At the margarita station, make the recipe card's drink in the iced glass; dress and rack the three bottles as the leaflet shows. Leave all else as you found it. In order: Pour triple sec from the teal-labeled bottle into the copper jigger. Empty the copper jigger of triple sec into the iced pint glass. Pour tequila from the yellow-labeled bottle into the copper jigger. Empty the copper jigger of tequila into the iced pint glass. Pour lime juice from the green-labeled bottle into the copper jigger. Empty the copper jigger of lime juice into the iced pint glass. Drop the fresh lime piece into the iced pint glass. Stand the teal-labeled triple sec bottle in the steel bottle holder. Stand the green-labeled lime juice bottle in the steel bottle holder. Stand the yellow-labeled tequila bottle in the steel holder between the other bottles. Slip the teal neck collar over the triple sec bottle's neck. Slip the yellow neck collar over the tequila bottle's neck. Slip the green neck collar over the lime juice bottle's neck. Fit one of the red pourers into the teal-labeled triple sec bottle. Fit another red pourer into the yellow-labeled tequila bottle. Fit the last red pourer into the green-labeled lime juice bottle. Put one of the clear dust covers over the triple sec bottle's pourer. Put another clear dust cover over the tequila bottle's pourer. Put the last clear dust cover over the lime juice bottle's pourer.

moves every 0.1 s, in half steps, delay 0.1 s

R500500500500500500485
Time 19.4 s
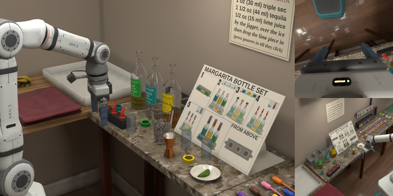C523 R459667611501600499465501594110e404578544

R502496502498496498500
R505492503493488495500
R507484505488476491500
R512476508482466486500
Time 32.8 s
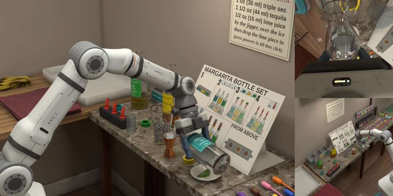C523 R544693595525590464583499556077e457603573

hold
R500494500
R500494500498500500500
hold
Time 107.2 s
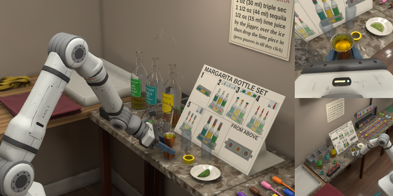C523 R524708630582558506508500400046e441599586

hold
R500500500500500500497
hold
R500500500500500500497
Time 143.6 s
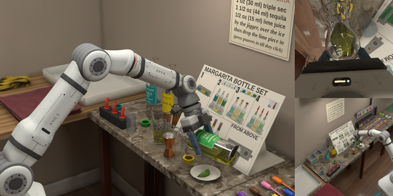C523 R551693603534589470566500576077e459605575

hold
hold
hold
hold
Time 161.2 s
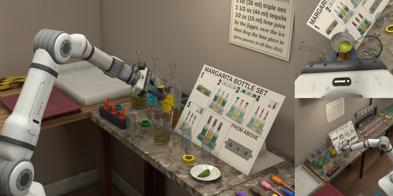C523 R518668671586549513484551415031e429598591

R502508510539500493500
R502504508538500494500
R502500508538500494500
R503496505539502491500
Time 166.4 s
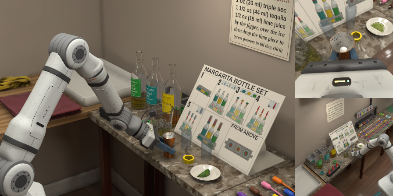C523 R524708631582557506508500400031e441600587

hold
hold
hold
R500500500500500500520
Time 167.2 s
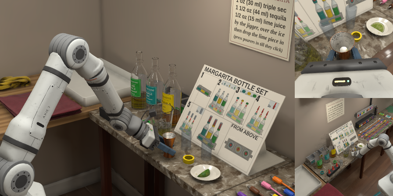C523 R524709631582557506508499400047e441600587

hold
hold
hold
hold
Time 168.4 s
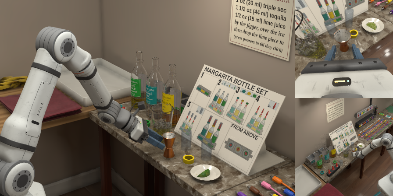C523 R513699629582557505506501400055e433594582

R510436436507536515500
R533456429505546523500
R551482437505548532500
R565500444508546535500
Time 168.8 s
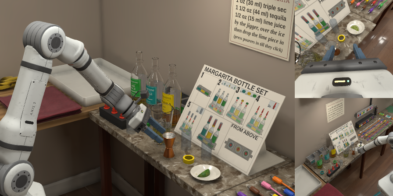C523 R515688616574567488480504402059e427587572

R577514450513544538500
R585522450517542539500
R589524449519540541500
R588526447521538540500
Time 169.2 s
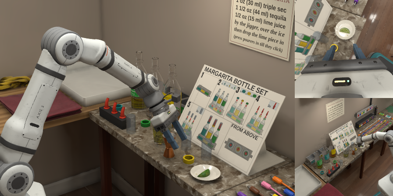C523 R531691606547585476450503413059e440592571

R583526450525534537500
R576526456524530534500
R558518466520522526500
R538514479514514517500
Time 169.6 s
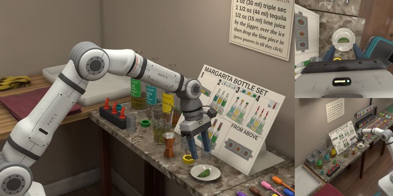C523 R546695597521596482432501426059e459602569

R518506490508506508500
hold
hold
hold
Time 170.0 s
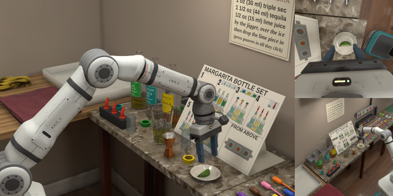C523 R551697594512599488428500431059e465607567

hold
hold
hold
hold
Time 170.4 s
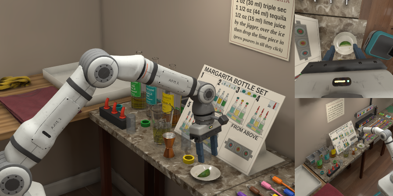C523 R551697594512599487428500431059e465607567

hold
hold
R500502500
R498512498
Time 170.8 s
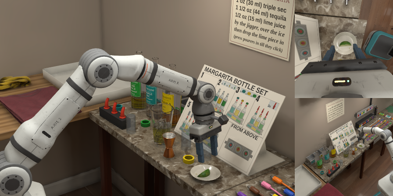C523 R551697594512598487428500431059e465607567

R495528497
R493544497
R494554499
R496550499
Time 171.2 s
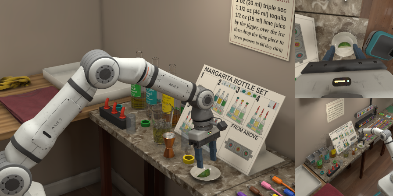C523 R551703594512598487428500431059e466608567

R498538498
R500518500
hold
hold
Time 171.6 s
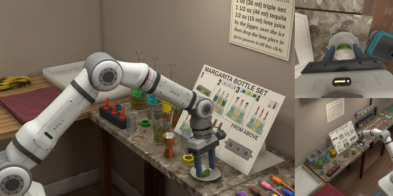C523 R550710594512598487428500431059e468610568

hold
hold
hold
hold
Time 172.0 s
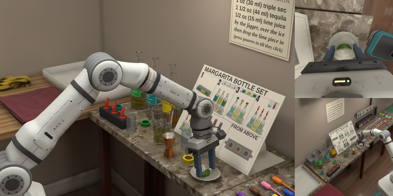C523 R550710594512598488428500431059e468610568

R498502498
R498504498
R500506500
R500506500
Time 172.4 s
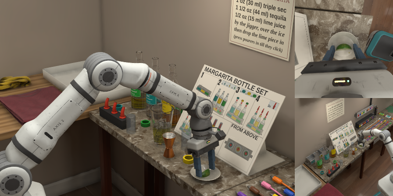C523 R550710594512598488428500431059e468610568

R500506500
R500504500
R500500500
hold
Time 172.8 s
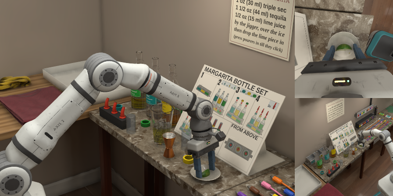C523 R550711594512598487428500431060e468611568

hold
hold
hold
hold
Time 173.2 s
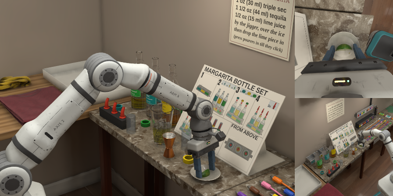C523 R550711594512598487428500431059e468610568

R500500500500500500497
R500502500
R500504500
R500506500500500498497
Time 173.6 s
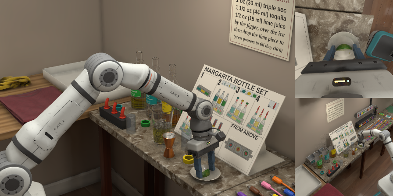C523 R550711594512598487428500431056e468611568

hold
R500502500500500500497
hold
R500502500
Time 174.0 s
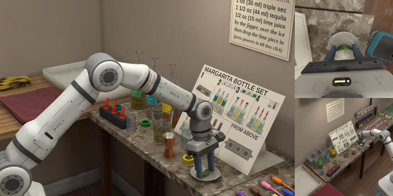C523 R550712594512598487428500431052e468611569

R500500500
R500486500
R498468502
R493452514502502502500
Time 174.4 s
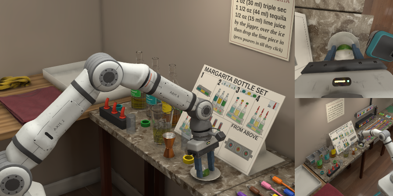C523 R550711594512598487428500431052e468610568

R482446531505504503500
R470442558508506506500
R459436581510508508500
R450430595513508511500
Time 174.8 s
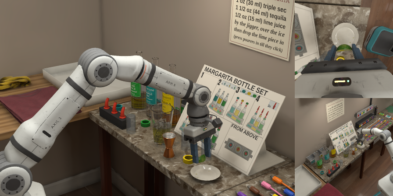C523 R546700602509599491426500433052e464607569

R445426603513508511500
R443426603515508513500
R444428605515510513500
R442432605515508513500
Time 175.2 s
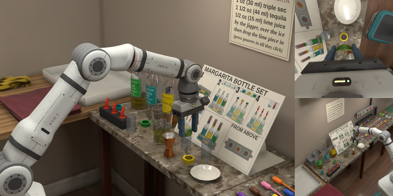C523 R536687620502600498422501437052e459605574

R438436606515508511500
R434446607514506509500
R436456605512506509500
R445480590510504508500
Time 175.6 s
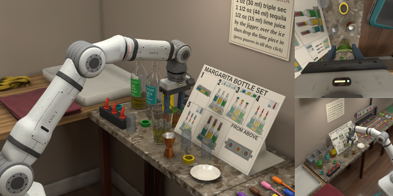C523 R522673644494599510418501442052e454604580

R458502569508504506500
R475520536
R491528512
R498522500
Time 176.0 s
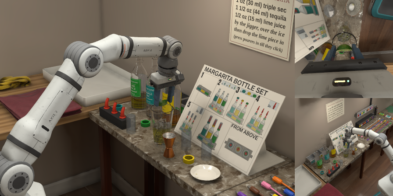C523 R515673656491599514417500444052e452606586

hold
hold
hold
R502500500500500500514
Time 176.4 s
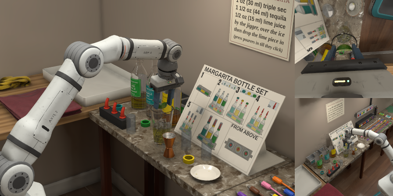C523 R515675656491599514417500444052e452606586

hold
R500500500
hold
hold
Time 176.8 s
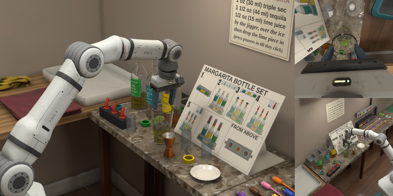C523 R515676656491599514417500444066e452607586

hold
hold
hold
hold
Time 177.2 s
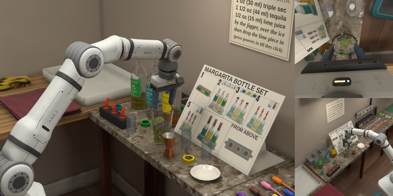C523 R515675656491599514417500444066e452607586

hold
R500482498
R501466494500504500497
R507462476498518500496
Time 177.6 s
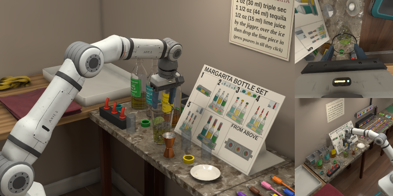C523 R515673656491599514417500444066e452606586

R513472456497534503500
R519480440497548503497
R521486432497554503500
R521490428495556503497
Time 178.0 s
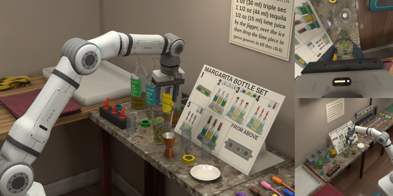C523 R518668647493599514405498467059e451602581

R521492428494558501500
R521492428494558501497
R520490426496558501500
R520492426496556501497
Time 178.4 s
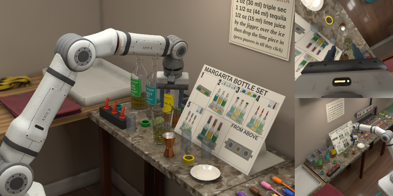C523 R521667634497599513400497503053e448597573

R520490426496556501500
R518490426496556501497
R520492424498558498500
R518492424498558498497
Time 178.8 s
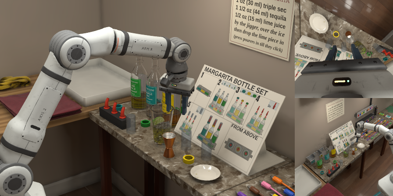C523 R526665617502599511411497546047e446593566

R518492424498558498500
R518492426498558498500
R518492424498558498500
R515492423500556498500
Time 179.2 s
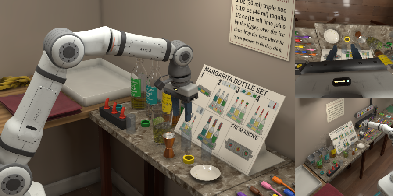C523 R529663601508599508438499578044e443589559

R517492422499556496500
R516492425499558496500
R516494425499558496500
R515494423499558496500
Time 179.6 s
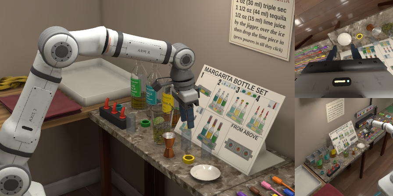C523 R533662586513599503474500596044e440587553

R515492423499556496500
R512492427499554496500
R512496434499548496500
R509496449499536496500
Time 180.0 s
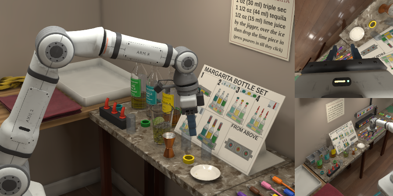C523 R535661571516599498513500599044e439586549

R505496468500524498500
R503498485500512498500
hold
R500500498500500500500
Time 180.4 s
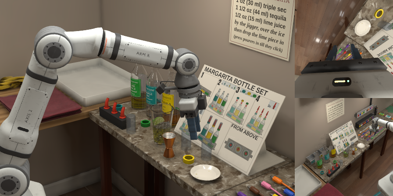C523 R536660565517598495527500596044e438585547

hold
hold
hold
R500492502e500492500
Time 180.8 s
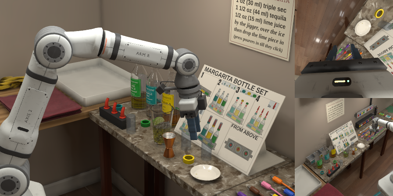C523 R536660564517598495527500596044e438585547

R500476500e500478500
R500460500e500464500
R500448500e500456500
R500446500e500454500
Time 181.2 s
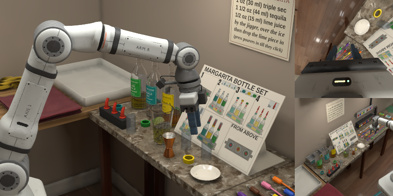C523 R536654565517598495527500596044e438582547

R500452500e500454500
R500456500e500456500
R500456500e500456500
R500456500e500456500
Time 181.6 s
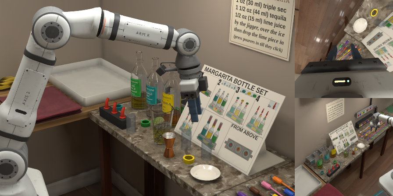C523 R537644565517598495527500596044e438572547

R500456500e500456500
R500462500e500456500
R500472500e502460502
hold
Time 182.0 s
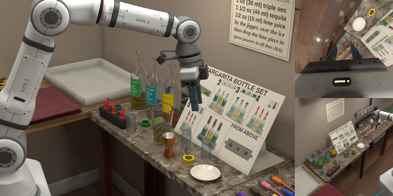C523 R537636565517598495527500596044e438563547

hold
hold
hold
hold
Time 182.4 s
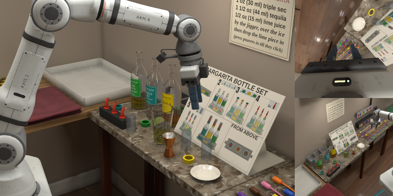C523 R537635565517598495527500596044e438560547

B501500501
B504500507
B510500517
B517501532
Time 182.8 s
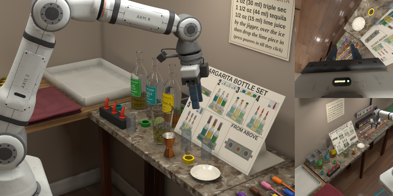C523 R537635565517598495527500596044e439560547

R501502504 B524501547
B530502561
R498500502 B535503574
R498500502 B540504585
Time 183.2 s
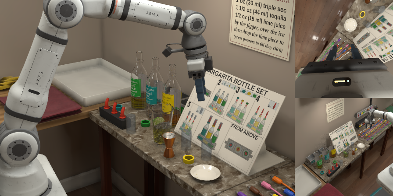C523 R543635584518598497518500598044e446560555

B545506593
R501500504 B549508600
R501502506 B550508602
B551511604
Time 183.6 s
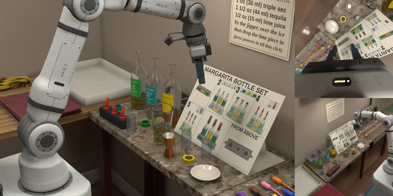C523 R545635617518598500500500600044e456560573

B553515597
B550515596
B546516591
B546522572
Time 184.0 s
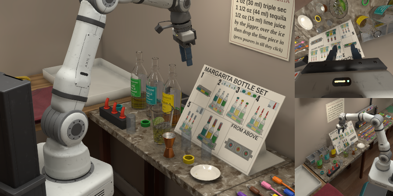C523 R538636666517598505472500596044e464561598

B543524564
R500500500 B539524563
B537528552
B533530541
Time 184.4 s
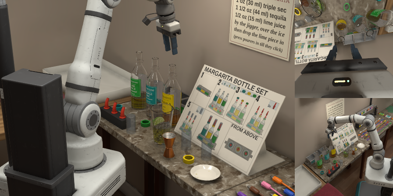C523 R524635701515598509452500587044e466560618

R500502500 B526530535
B520531521
B512533505
R500500500
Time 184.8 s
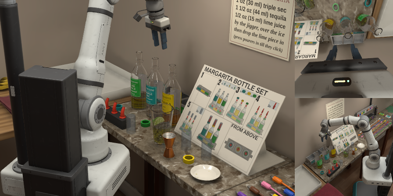C523 R514635719514598510442500582044e466560630

hold
hold
R500500500
hold
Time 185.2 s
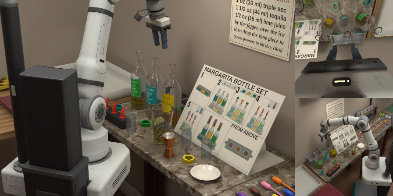C523 R515635719514598510443500582044e466560631

hold
hold
hold
R489512505 B500500500
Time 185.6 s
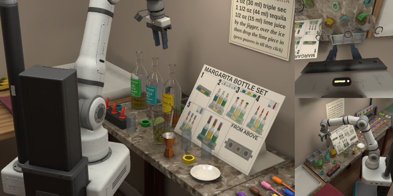C523 R515635718514598510443500582044e467560631

R475524508
R467528509500502500500
R473526508
R485516505
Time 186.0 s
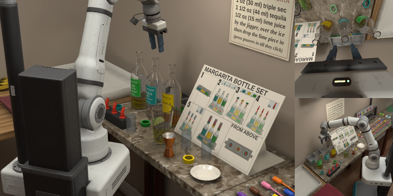C523 R511640720515598510444500583044e465561632

R492506502
hold
hold
R502516498
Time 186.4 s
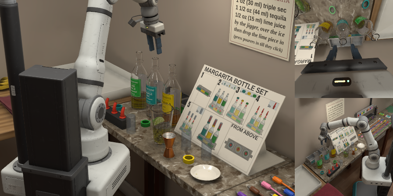C523 R509641720515598510444500583044e465561633

R502532498
R502552498
R502558498
R502554498
